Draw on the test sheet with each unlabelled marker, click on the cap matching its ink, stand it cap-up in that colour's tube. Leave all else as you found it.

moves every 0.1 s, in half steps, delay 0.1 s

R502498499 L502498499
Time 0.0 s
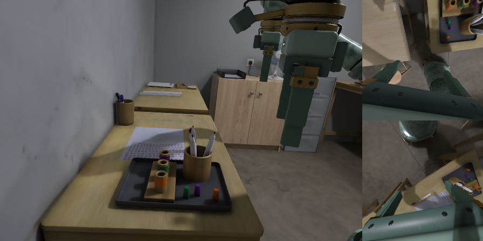C519 R568521420500600501466501406110e618475472 L543526324499600500534500594110e577496264

B501499500
B504497502
B507495503
B510492504
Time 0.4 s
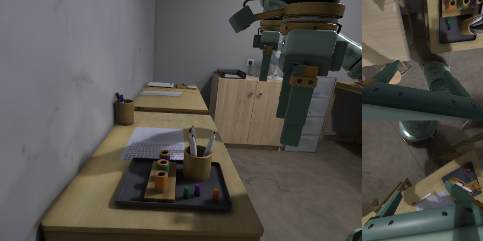C519 R567521420500600501466501406110e616474473 L543526325499600500533500594110e577496265

B514490506
R501500502 B517488507
B518487508
B519485509
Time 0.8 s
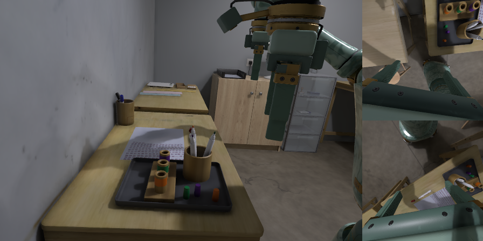C519 R561521425500600501468501405110e609475479 L539526329500600500532500595110e574496270

B520485509
B521485509
L500500500 B521485508
B520485508
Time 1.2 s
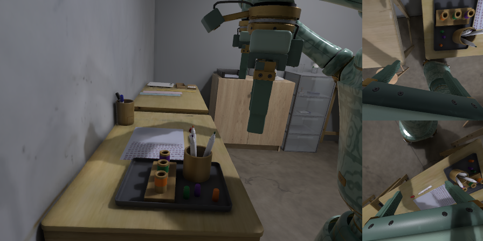C519 R553521432500600501471501404110e600475487 L533526334500600500529500596110e570496277

B518487508
B515489507
B512491505
B509493504
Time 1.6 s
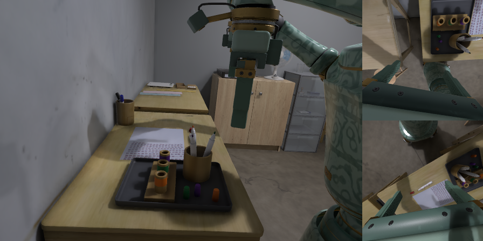C519 R547521436500600501473501404110e593475492 L529526339500600500527500596110e567496282

B506495503
hold
hold
hold
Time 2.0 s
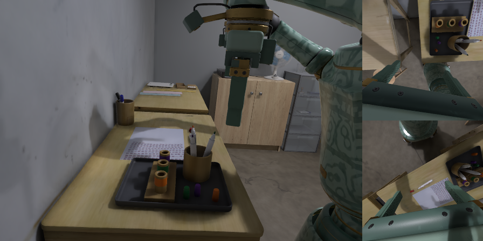C519 R545521437500600501474500404110e591475493 L528526340500600500526500596110e567496283

hold
R499502498498500501500
R497508492494500502500
R497514484491500503500e500506506
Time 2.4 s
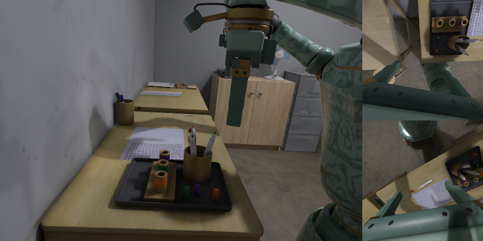C519 R545522436499600499473498404110e591476494 L529526340500600500526500596110e567496283

R494520477487500504500e500506506
R494524468482500504500e497508505
R495528460478502503500e497514510
R496530451472506503500e496520514
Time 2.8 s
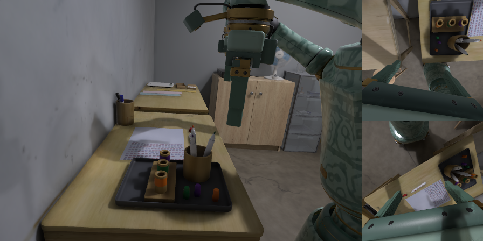C519 R544527429496599486473485405110e590477495 L529526340500600500526500596110e567496283

R497530442465508503500e497522516
R501526434460510501500e496522514
R503520429455514498500e495528516
R506514424452518495500e498526518
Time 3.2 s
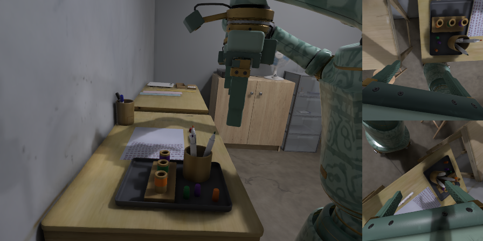C519 R543533415494591459466459415110e589482498 L529526340500600500526500596110e567497283

R508506423446524491500e495528516
R509496425442528486500e499532522
R507488432441530482500e498534520
R503480440442532477500e498536520
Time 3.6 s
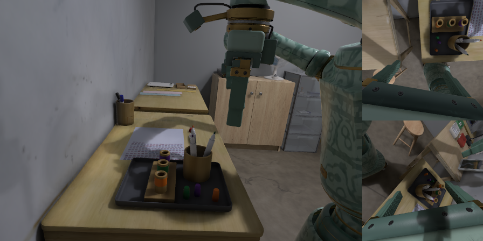C519 R545534399490568427446435447110e588489501 L528526340500600500526500596110e567496283

R498472450443536475500e500532519
R494470462442538473500e502530518
R488470477444538471500e501532516
R484472489447536469500
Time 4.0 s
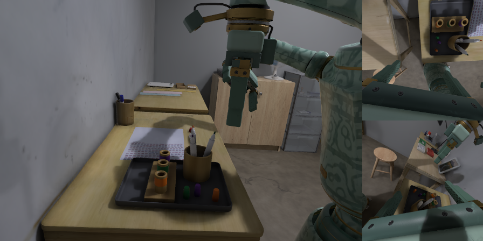C519 R543528390478535409424435494110e588495504 L529526340500600500526500596110e567496283

R478474499452536470500
R477480508457534472500
R480486515462532475500
R479490520465530478500
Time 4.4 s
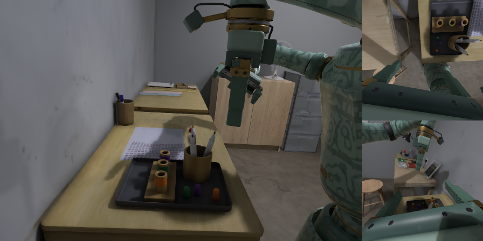C519 R539523391459512410415458533110e589501507 L529526340499600500526500596110e567496283

R482494521470526481500e503518508
R486496520478520484500e502512506
R489498516484516489500e501510504
R492500513487512492500e501508502
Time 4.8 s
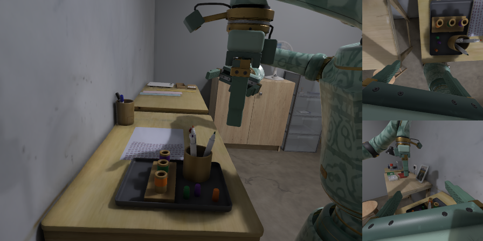C519 R535523396445502416418477553110e589504509 L529526340500600500526500596110e567497283

R496500508492508496500e501504502
R499500504497504499500
hold
hold
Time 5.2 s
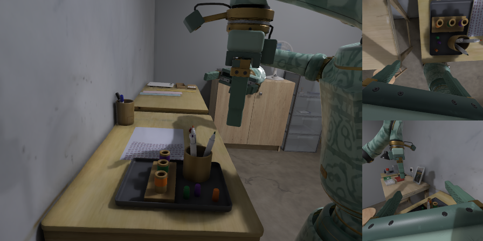C519 R534523397442500418420481557110e589505509 L529526340500600500526500596110e567496283

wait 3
R504498499
hold
R502498499
hold
hold
R499504498500500500460 L497500505501502502460
R499516498500500500460 L489500512502504506460
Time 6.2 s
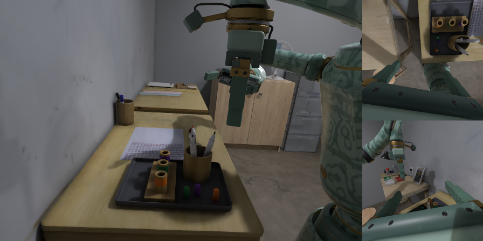C519 R534523397442500418420481557110e589505509 L528526340499600500527500596110e566496283

R499540496500500500460 L472502530504512513460
R496566493500500500462 L458502546509518520460
R490590491 L457502548510518522460
R492604488 L463502540507516521500
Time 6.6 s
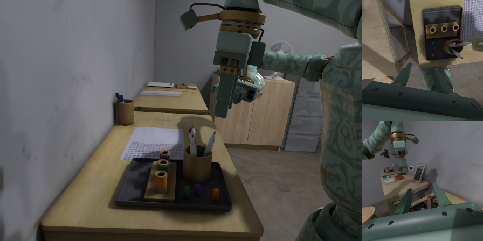C519 R533534396442500418420481557036e587517507 L522526347489599505536499593028e562498286

R494604487 L477500527504510513500
R494594489e502576480 L491498511502504506500
R495568491e501550485 L499498503
R496542495e503532490 L502500499501500502500
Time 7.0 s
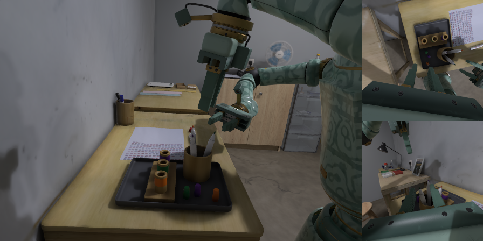C519 R532555393443500418420481556036e587535503 L517527352481598508542500591028e560499288

R499520498e503516497
Re502504499
hold
R500500500 L500498500
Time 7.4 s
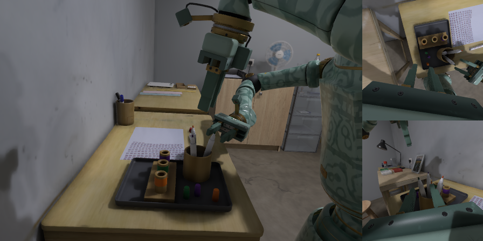C519 R531559392442500418420481556036e587537503 L517527352481598509542500591028e561499288

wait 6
L503498501
hold
L502498499
hold
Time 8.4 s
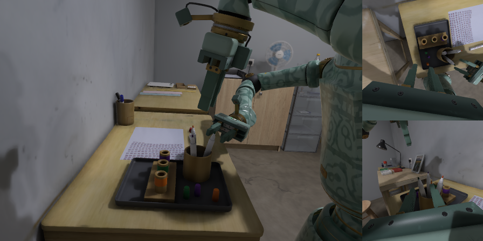C519 R531559392442500418420481557036e587537503 L517526352481598509542500591028e560499288

hold
R499504496
R497508491
R491514480502500499500
R484518472503500501500
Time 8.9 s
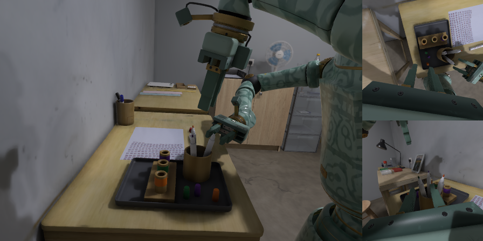C519 R530561390442500418420481556036e586538500 L517526352481598509542500591028e560499288

R481514468
R482506472
R490500482
R496498493
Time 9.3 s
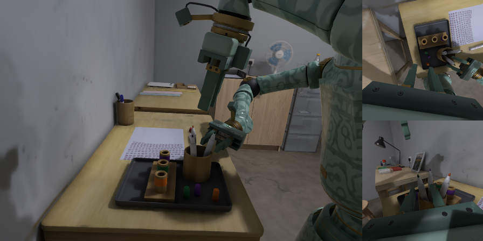C519 R526564384443500418420480556036e583541494 L517526352481598509542500591028e560499288

R499498496
hold
hold
R501500502500500500464
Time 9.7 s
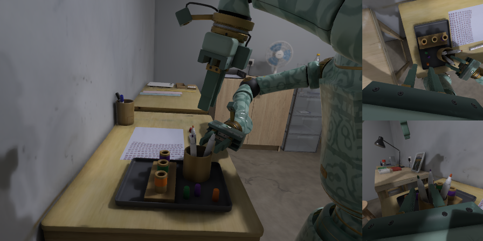C519 R526563384443500418420480556036e583540494 L517526352481598509542500591028e560499288

hold
hold
R502498499
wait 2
R502492499
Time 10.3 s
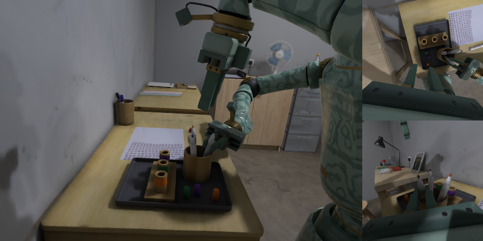C519 R526564384442501418420480556014e583541494 L517526352481598509542500591028e560499288

R504480501
R509458501
R515436499
R516420499
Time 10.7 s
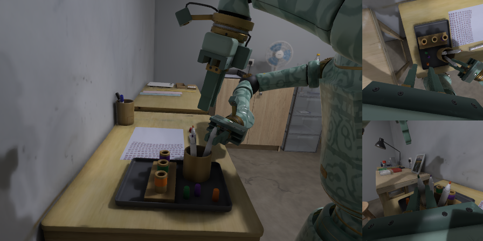C519 R528555384442500418420480556014e581533495 L517526352481598509542500591028e560499288

R516418499
R510434505497502492500
R504456511492504484500
R491484524482508466500e508482516
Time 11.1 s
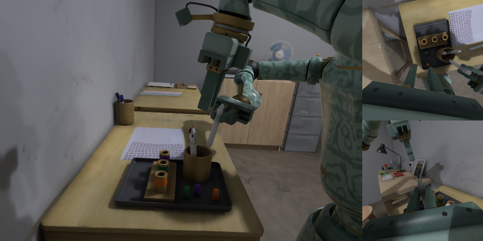C519 R530541385441502419420486558014e581521498 L517526352481598509542500591028e560499288

R479508539472514448500
R473524551465522434500 L501494502
R469532557459526427500 L500486506
R467532560454530427500 L498474520
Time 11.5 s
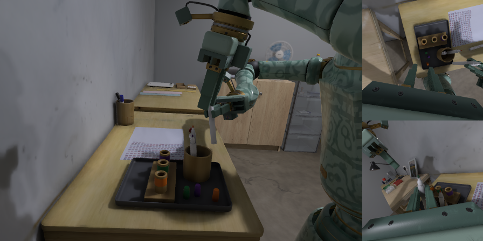C519 R524545396433512427435539565014e584523503 L517525352481598509542500591028e560498288

R468534561452534427500 L494470538
R469534563451538430500 L490478558
R468532561450540433500 L487496574
R466532562447542436500e515518514 L486524583
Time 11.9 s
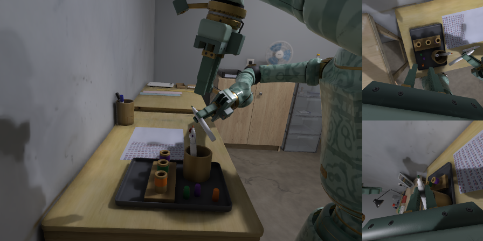C519 R516553409425526439487584552014e589528508 L515521364481598508542500591028e554493298

R466532562446546440500 L485550585
R468532561445548443500 L485568585
R470532561443550445500 L485576585
R470532561445554449500 L486578585
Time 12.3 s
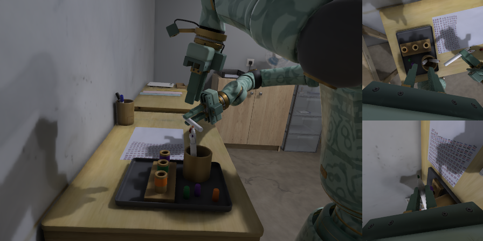C519 R509560423420538454539592507014e592535510 L511535383481598508541501591028e545498312

R469532563444556453500 L487578587
R470530561442558459500 L485580587
R471530563442560460500 L485580585
R471530563442564465500 L485588585502502499500
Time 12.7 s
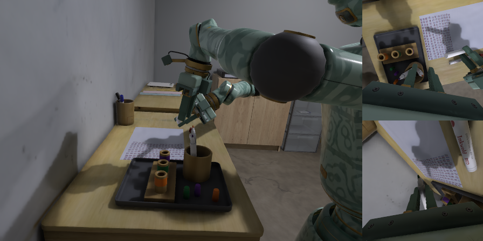C519 R502567437418549470557564449014e594543508 L507552402481598508542501591028e538507329

R470530561443566469500e501530483 L486596583
R470530561442566473500 L489606573
R471528558444566479500 L491608560
R477522550454558484500 L494586538
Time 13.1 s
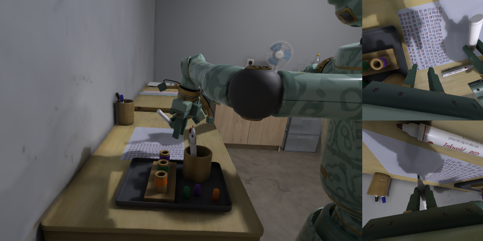C519 R495574450420558488529521407014e595550504 L504574419482598508542500591028e537521345

R482516540465548489500 L498554520
R491510524477530493500 L500526506
R496504512490514497500 L501508502501500502500
hold
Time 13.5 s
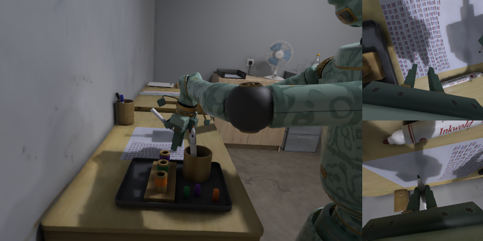C519 R492577457422562496506501400014e594553501 L504582421481598508542500591028e538525348

R500498500500502500500
hold
hold
hold
R504506499 L501508497
